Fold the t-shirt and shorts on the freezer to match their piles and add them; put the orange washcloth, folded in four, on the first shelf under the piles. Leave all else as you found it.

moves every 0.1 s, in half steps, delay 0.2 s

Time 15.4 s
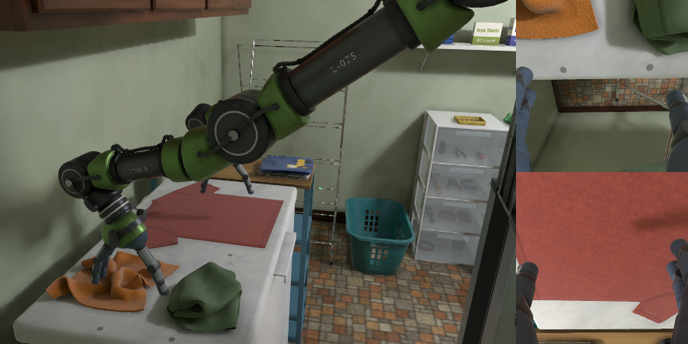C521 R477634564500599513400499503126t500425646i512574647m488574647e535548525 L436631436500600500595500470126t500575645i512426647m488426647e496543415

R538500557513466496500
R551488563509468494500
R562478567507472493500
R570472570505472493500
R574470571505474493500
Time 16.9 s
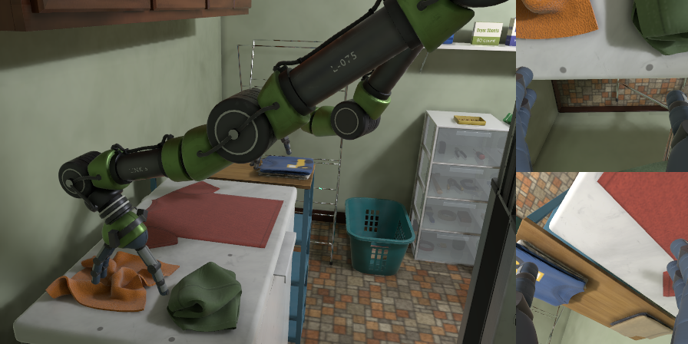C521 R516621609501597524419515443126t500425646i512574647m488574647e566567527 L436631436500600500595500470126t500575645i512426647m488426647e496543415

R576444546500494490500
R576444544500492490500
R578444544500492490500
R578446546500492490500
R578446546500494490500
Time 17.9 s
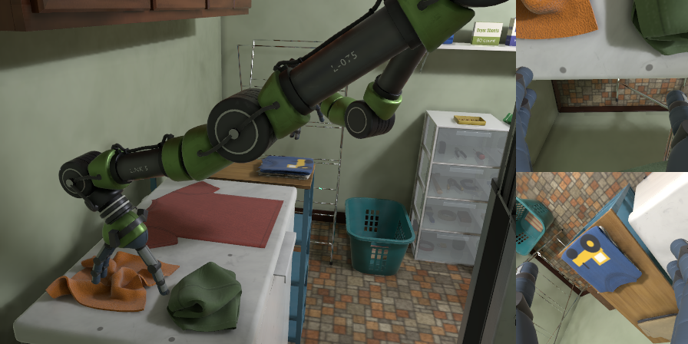C521 R548599629511596525428525435126t500425646i512574647m488574647e575568533 L436631436500600500595500470126t500575645i512426647m488426647e496543415

hold
R501498496
hold
hold
hold
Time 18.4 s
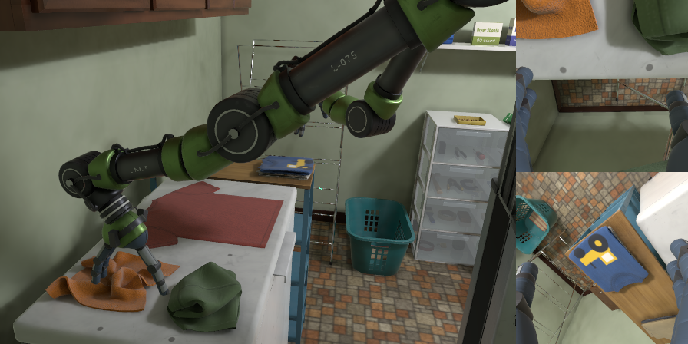C521 R549598630512596525429526435126t500425646i512574647m488574647e576568533 L436631436500600500595500470126t500575645i512426647m488426647e496543415

R501496496
R503496495
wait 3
R494500489500498500500 L499498496501494504500t500496500i500504500m500504500
R489502480498494500500 L495500497499488508500t500488500i500512500m500512500
R478508465498492500500 L489502494498478512500t500488500i500512500m500512500
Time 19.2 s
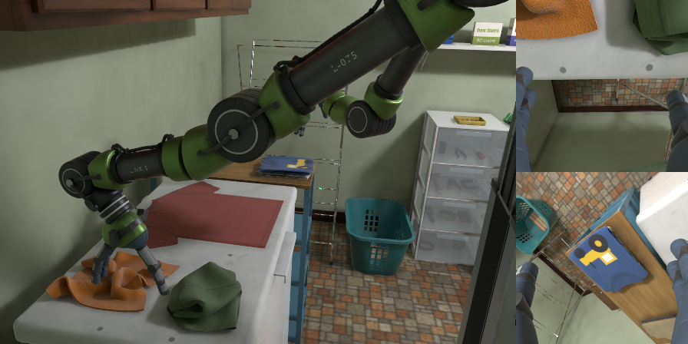C521 R550597630512596525429526435126t500425646i512574647m488574647e576568533 L436631436500600500596500470126t500574646i512427647m488427647e496543415

R471510456498490500500 L483504495497470517500t500489500i500511500m500511500
R467512449498488500500 L481504493497466519500t500489500i500511500m500511500
R467512447496488501500 L481504493497464519500t500489500i500511500m500511500
R469512446496488501500 L485502492497464517500t500489500i500511500m500511500
R471512448496488501500 L485500494497462517500t500489500i500511500m500511500
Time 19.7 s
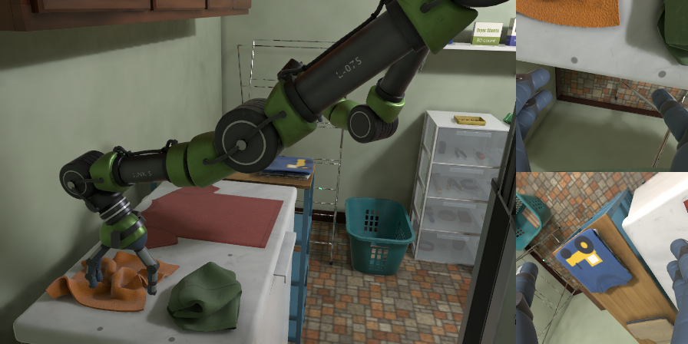C521 R543600621510596524434525429126t500425646i512574647m488574647e576571527 L432632435489599496599511491093t500556646i512446647m488446647e499548413

R473512448496486501500 L487500494498462514500t500489500i500511500m500511500
R475512447496486501500 L487498496500462514500t500489500i500511500m500511500
R475510447498488500500 L489498494500462512500t500489500i500512500m500512500
R475510447498488500500 L493498495500462512500t500489500i500512500m500512500
R477510447498488500500 L493496495502462512500t500488500i500512500m500512500
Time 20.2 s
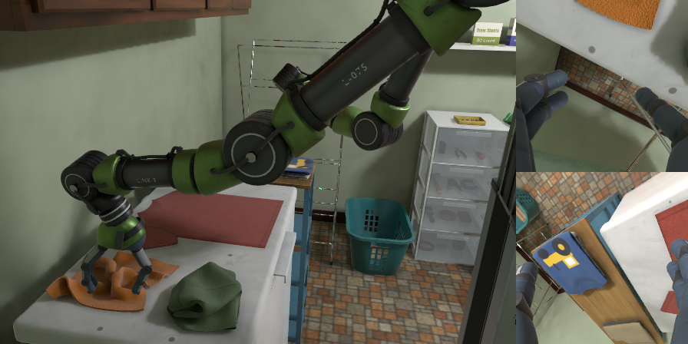C521 R537603610508597523441523422126t500425646i512574647m488574647e578573520 L428632434480597490596522519061t500540646i512461647m488461647e502552411

R481510446496488501500 L497496494502462512500t500496499i500503499m500503499
R483510446496488501500 L499494494504460510500t500487497i500510498m500510498
R483508448496488501500 L499494496503460508500t500497499i500502499m500502499
R483508448496486499500 L501494496505460507500t500488497i500509498m500509498
R485506448496488499500 L502494498505462505500t500501501i500500501m500500501
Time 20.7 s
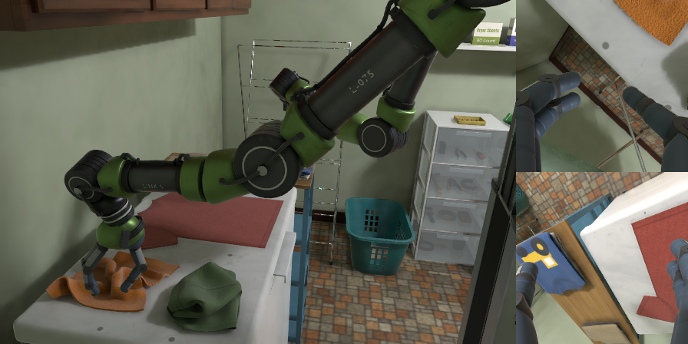C521 R532606597505598521449521416126t500425646i512574647m488574647e581575514 L426631433476596484582528549034t500525644i512474646m488474646e506556409

R487508447496488499500 L504494497505462505500t500494499i500505500m500505500
R489506447498488500500 L506492499505460503500t500505502i500498501m500498501
R491506447498488500500 L508492499507460503500
R491506447496488501500 L510492500509460503500
R494506448496488499500 L510492500509460503500
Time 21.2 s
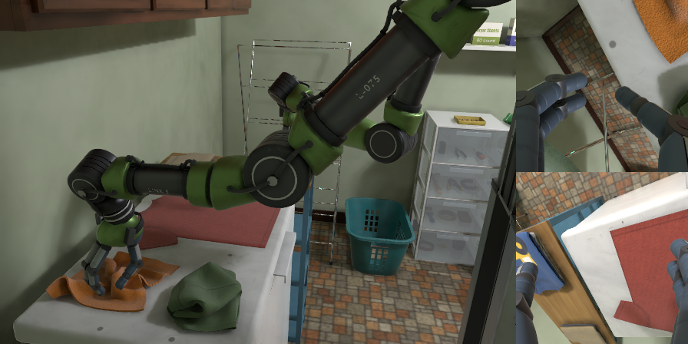C521 R529607586504598520458520411126t500425646i512574647m488574647e585577508 L427630433479596481563528572033t500526645i512476646m488476646e510559408

R494506448496486499500 L512490502508462501500
R494506450498486498500 L513490504510462498500
R496504450496488501500 L513488506512462498500
R498504450496488501500 L515488508512462498500
R500504449496488501500 L517488507512462496500
